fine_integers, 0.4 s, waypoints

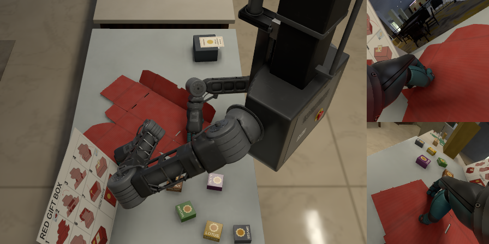R 322 9 16, -4 -3 -100, -55 84 0, 65, tips 16 9 124, 21 90 125, 5 89 123, -12 92 122. L 470 292 1, 5 8 -100, -56 -82 -9, 0, tips 35 -65 102, 21 -42 63, 5 -40 64, -10 -38 58. Base. Camera -321 872 1416, 41 -49 -77, -76 -65 1
32218,851,1620,8851,-29608,222,6544,1568,904,12361,2132,8962,12533,532,8936,12346,-1214,9154,12202,46984,29172,88,-29179,8996,-433,0,3466,-6499,10169,2065,-4188,6348,525,-3984,6427,-964,-3750,5792,0,0,0

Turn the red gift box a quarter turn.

31987,243,-761,8667,-29496,399,7092,1535,406,12421,2101,8923,12551,367,9010,12505,-1237,9094,12179,47722,30731,103,-29168,8977,-422,0,3422,-6518,10153,2073,-4188,6367,528,-3986,6419,-969,-3787,5858,0,1,1
